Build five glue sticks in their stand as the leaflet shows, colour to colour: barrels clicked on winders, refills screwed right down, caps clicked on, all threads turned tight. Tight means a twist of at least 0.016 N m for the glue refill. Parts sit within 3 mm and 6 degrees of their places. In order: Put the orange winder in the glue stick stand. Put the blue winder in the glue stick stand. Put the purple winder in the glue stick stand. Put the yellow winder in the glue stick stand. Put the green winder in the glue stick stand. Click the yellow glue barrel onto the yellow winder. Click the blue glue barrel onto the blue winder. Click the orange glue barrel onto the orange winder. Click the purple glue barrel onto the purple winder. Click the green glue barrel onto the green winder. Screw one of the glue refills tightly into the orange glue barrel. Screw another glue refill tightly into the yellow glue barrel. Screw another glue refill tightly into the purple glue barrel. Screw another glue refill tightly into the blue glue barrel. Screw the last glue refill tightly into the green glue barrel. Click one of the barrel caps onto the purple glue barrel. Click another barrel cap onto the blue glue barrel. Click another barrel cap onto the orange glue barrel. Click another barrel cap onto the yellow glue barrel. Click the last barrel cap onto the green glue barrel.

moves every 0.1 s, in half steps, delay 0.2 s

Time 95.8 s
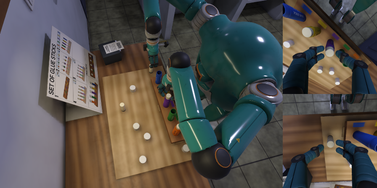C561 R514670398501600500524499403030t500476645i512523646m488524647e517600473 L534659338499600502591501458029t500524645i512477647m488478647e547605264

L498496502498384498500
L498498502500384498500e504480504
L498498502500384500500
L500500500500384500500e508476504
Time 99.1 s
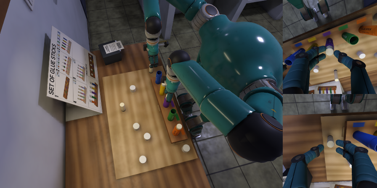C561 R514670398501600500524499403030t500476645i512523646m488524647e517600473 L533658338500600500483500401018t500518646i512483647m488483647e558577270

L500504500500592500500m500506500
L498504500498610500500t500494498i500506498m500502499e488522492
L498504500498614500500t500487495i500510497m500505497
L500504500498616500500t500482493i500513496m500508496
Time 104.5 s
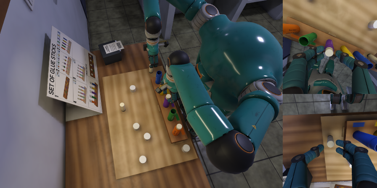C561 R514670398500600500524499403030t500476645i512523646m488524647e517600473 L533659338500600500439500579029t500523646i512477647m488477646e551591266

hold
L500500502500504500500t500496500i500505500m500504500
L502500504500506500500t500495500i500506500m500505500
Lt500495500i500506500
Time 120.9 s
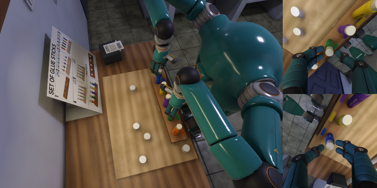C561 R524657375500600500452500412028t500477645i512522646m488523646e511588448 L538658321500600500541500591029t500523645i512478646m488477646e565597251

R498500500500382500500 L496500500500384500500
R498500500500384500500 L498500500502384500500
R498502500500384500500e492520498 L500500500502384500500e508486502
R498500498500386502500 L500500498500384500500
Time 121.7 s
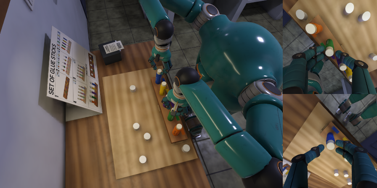C561 R523657374500600500591500459028t500477645i512522646m488523646e507596448 L537658320500600500406500534029t500523645i512478646m488477646e567592252

R498500500500386502500 L502500498500386500500e508484504
R500502498498384502500 L502500500500384500500
R502500498500384502500e492520496 L500500500502384500500
R502500500500384500500 L500500498502384498500
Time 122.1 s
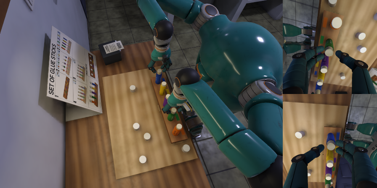C561 R523657374500600500590500543028t500477645i512522646m488523646e505601447 L537658320500600500414500449029t500523645i512478646m488477646e569589252

R502500500500384500500e494518496 L502500498502384498500e506484508
R500500498500394502500 L502500500500394500500
R500500500500434502500 L502500500500434500500
R500502500500476500500 L500500500500476500500
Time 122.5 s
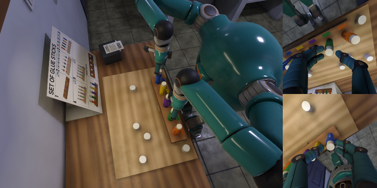C561 R523657374500600500525500597028t500477645i512522646m488523646e504606446 L538658320500600500483500401029t500523645i512478646m488477646e570586253

R500500500
L500500500500500500500
hold
hold
R502500498500502500500t500504500i500496500m500496500 L498500500500504500500t500495500i500505500m500504500
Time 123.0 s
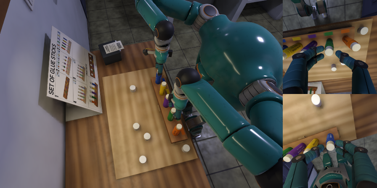C561 R523657374500600500505500600028t500477645i512522646m488523646e503607446 L538658320500600500503500400029t500523645i512478646m488477646e571585253

R502500498500504500500 L498500498500506500500
R502500498500504500500m500496500
Rt500504500i500496500m500496500 Lt500495500i500505500m500504500
Rt500504501i500496501m500496501 Lt500495500i500505500m500504500
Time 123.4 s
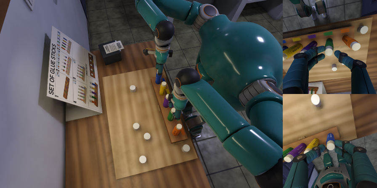C561 R524657373500600500507500600022t500480645i512519646m488520646e503607445 L538658319500600500501500400022t500520645i512481646m488480646e571585253

R500502500500508500500m500496501 L500500500500508500500
R498502500500548500500t500504500i500496500m500495500 L500502500500550500500t500501500i500499500m500504501
R498502502500590498500t500502499i500498499m500497499e506482508 L498502500500592500500m500504501
R498504502500612498500t500508496i500494497m500494497 L498502500498612500500t500498499i500502499m500499500
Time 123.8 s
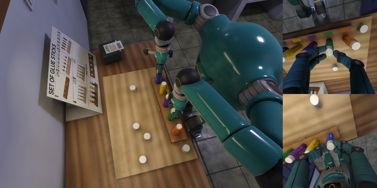C561 R524657373500600500523500597016t500483646i512516647m488516647e503607445 L538658319500600500485500401016t500517646i512483647m488484646e570586253

R498504500500614500500t500513494i500491496m500490495e506478506 L498504500498616500500t500491497i500507498m500503498e494510496
R500504500500614500500t500515493i500489496m500489495 L498504502500616500500t500485495i500511497m500507497
R500502502500614498500t500514494 L500502502500616500500t500484494i500513496m500511496
R500502502500614498500e508478506 L500502500498618502500m500511496e494510498
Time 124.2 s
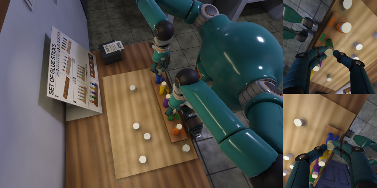C561 R523658374500600500588500547013t500485645i512515646m488515646e505602447 L537658320500600500415500447014t500515645i512484647m488485646e569589252

R500504502502616498500 L500504502498618502500i500513495
R502504500500614498500 L500504502500616500500
R500504500500614500500e508478504 L500504500500616500500i500513495e494514500
R500504500500616500500 L500504500498616500500
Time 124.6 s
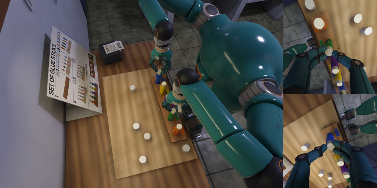C561 R523658374500600500593500464013t500485644i512515646m488515646e506598448 L537659320500600500405500532013t500515645i512484647m488485646e567592252

R502504502500616498500 L502504500498616500500
R502504502500614498500e510478502 L502504500500618500500e496512498
R502504500502614498500 L502504500500618500500
R502504500502614498500 L502504498500616500500
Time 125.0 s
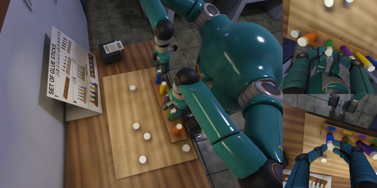C561 R523658374500600500532500405013t500485644i512515646m488515646e508593448 L537659320500600500464500593013t500515645i512484647m488485646e566594251

R502504498500614498500e510478500 L500504498500616500500e496512498
R502504498500614500500 L500504498498616500500
R502504500500614500500 L502504498498616502500
R502504498500614498500e512478498 L502504498500616500500e498514496
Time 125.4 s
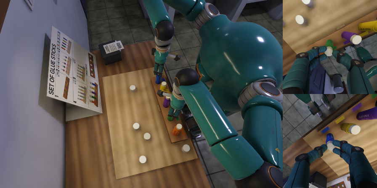C561 R524658374500600500458500409013t500485644i512515646m488515646e510589448 L538659320500600500540500592013t500515645i512484647m488485646e565597251

R500504498500614498500 L500504498500616500500
R500504498502614500500 L500504498500616500500
R500504498502614500500e512476492 L500504498498616500500e496512494
R500504498500614498500 L498504496498618502500
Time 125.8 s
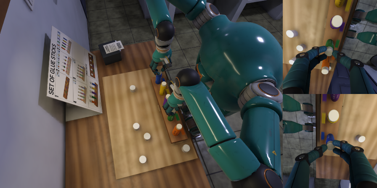C561 R524658374500600500401500483013t500485644i512515646m488515646e513583447 L538659320500600500598500518013t500515645i512484647m488485646e564601250

R500504498500614498500e514474493 L498504498500616502500e500512498
R500504498502614500500 L498504498500616500500
R500504498502608500500 L498504498498610500500
R498504500500566500500 L500504500498568500500
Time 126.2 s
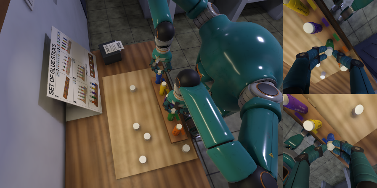C561 R524658374500600500417500556013t500485644i512515646m488515646e515579446 L538659320500600500583500444013t500515645i512484647m488485646e564602249

R500504500500522500500
hold
hold
R500502500t500510496i500492497m500492497 L500500498t500490496i500510497m500508497
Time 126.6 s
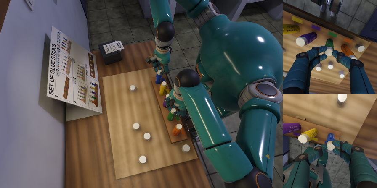C561 R524658373499600500446500584013t500485644i512515646m488515646e517576445 L538659320500600500553500415013t500515645i512484647m488485646e563605249

R500500500t500503499i500497499m500497499 Lt500496499i500503499m500503499
Rt500499500i500501500m500501500 L498500500t500501500i500499500m500499500
R500500500t500498500i500502500m500502500 Lt500502500i500498500m500498500
Rt500497500i500503500m500503500 L500500500t500503500i500497500m500497500
R500500500500492500500t500496500i500504500m500504500 L500500500500492500500t500504500i500496500m500496500e502492502
